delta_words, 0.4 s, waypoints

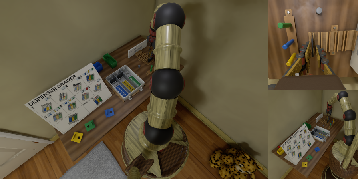R 145 771 766, 0 100 -1, -66 1 75, 15. Base. Camera 857, 0 87 48, 100 0 0

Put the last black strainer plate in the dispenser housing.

R down 13 tipaway 0 close 15 B500500500
